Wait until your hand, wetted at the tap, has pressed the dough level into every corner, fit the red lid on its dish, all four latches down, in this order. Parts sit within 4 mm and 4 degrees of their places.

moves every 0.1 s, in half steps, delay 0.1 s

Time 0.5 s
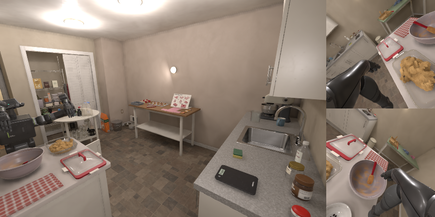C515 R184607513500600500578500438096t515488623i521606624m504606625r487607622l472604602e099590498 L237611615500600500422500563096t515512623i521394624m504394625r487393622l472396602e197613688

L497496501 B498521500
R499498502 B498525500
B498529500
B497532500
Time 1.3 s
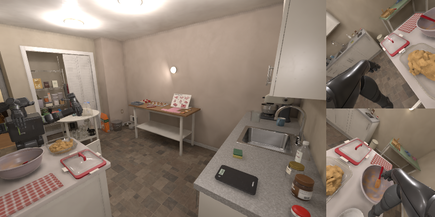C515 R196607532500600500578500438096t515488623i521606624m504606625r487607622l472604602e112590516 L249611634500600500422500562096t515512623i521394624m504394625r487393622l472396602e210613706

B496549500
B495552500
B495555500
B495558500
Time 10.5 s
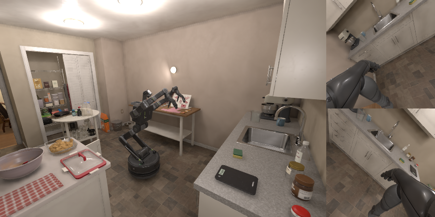C515 R529607675500600500587500451096t515488623i521606624m504606625r487607622l472604602e448590645 L564611784500600500413500549096t515512623i521394624m504394625r487393622l472396602e513613848

B571495513
B572495513
B572495513
B572495513
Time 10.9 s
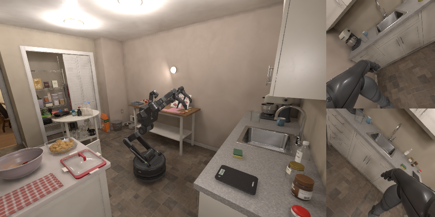C515 R557607663500600500589500455096t515488623i521606624m504606625r487607622l472604602e477590630 L587611774500600500411500545096t515512623i521394624m504394625r487393622l472396602e534613836

B572495513
B572495514
B573495514
B574495513
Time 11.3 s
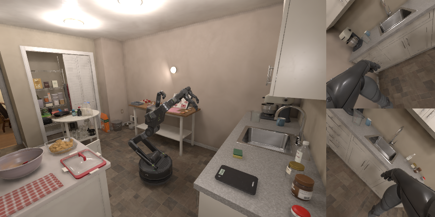C515 R585607653500600500591500458096t515488623i521606624m504606625r487607622l472604602e506590616 L612612764500600500409500542096t515512623i521394624m504394625r487393622l472396602e556613824

B573495513
B572495513
B572495514
B571495513
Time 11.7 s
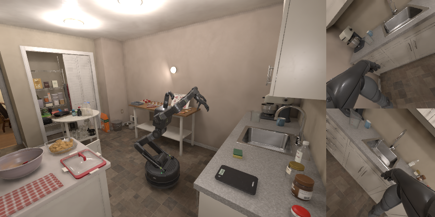C515 R614607643500600500592500462096t515488623i521606624m504606625r487607622l472604602e537590604 L637612756500600500408500538096t515512623i521394624m504394625r487393622l472396602e578613813

B571495513
B570495513
B568495512
B568495512
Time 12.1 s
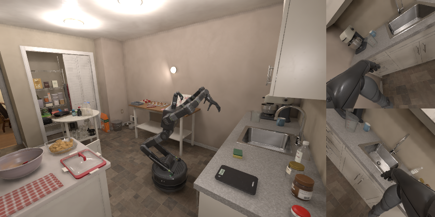C515 R643607635500600500594500465096t515488623i521606624m504606625r487607622l472604602e567590593 L661612748500600500406500535096t515512623i521394624m504394625r487393622l472396602e600613804

B566496512
B565496512
B563496512
B562495512
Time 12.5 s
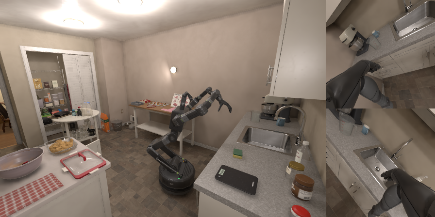C515 R670607628500600500595500469096t515488623i521606624m504606625r487607622l472604602e596590583 L684611742500600500405500532096t515512623i521394624m504394625r487393622l472396602e622613795

B560495511
B558496510
B556496510
B553496510
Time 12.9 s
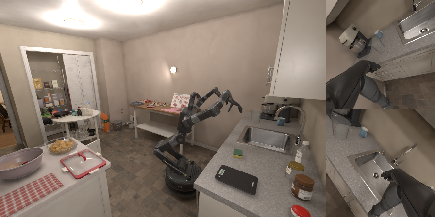C515 R695607622500600500596500472096t515488623i521606624m504606625r487607622l472604602e622590575 L705611737500600500404500528096t515512623i521394624m504394625r487393622l472396602e641613788

B551496510
B549497509
B548497508
B545497508
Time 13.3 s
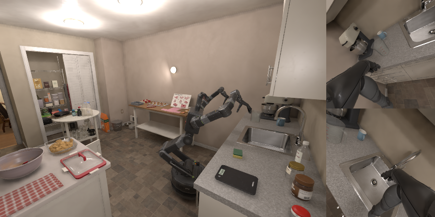C515 R716607619500600500597500474096t515488623i521606624m504606625r487607622l472604602e645590570 L723611733500600500403500526096t515512623i521394624m504394625r487393622l472396602e658613783

B542496508
B540497508
B536497507
B533498506
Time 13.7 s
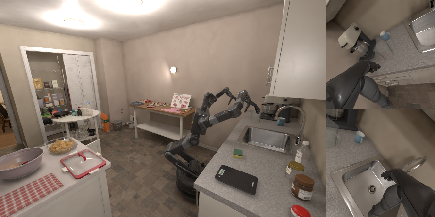C515 R734607616500600500597500477096t515488623i521606624m504606625r487607622l472604602e664590565 L739612730500600500403500523096t515512623i521394624m504394625r487393622l472396602e672613779

B530497505
B528498505
B526498505
B523498504
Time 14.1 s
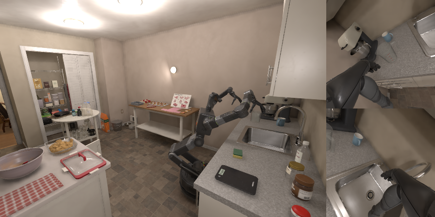C515 R747607614500600500598500478096t515488623i521606624m504606625r487607622l472604602e678590562 L750611729500600500402500522096t515512623i521394624m504394625r487393622l472396602e683613776

B519498503
B516499503
B513499503
B509499502
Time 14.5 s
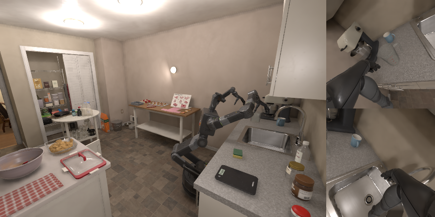C515 R756607613500600500598500479096t515488623i521606624m504606625r487607622l472604602e687590560 L757612727500600500402500521096t515512623i521394624m504394625r487393622l472396602e689613774

B506500501
B503500500
hold
hold
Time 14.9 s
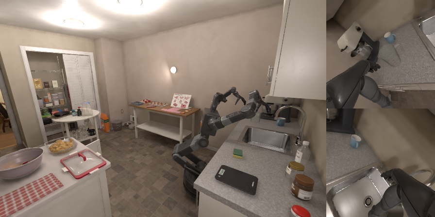C515 R759607613500600500598500480096t515488623i521606624m504606625r487607622l472604602e690590560 L760611727500600500402500521096t515512623i521394624m504394625r487393622l472396602e692613774

R491498492
R465500465499500494500
R432502436498500492500
R409502413499500487500
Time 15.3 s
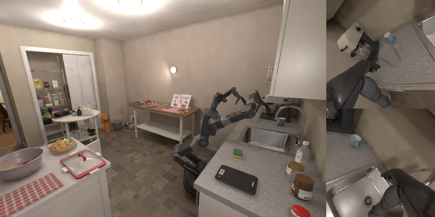C515 R757607611501600500598499480096t515488623i521606624m504606625r487607622l472604602e689591557 L760612728500600500402500521096t515512623i521394624m504394625r487393622l472396602e692613773

R404502410499498487500
R405504411498498489500
R411506413498498489500
R423508406497500486500
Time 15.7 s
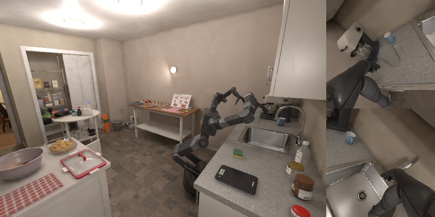C515 R740608594510600499598490480096t515488623i521606624m504606625r487607622l472604602e674595538 L759611727500600500402500521096t515512623i521394624m504394625r487393622l472396602e692613773

R445512399495498485500
R492520399497498483500
R541526405497498483500e451554458
R575530415497500483500
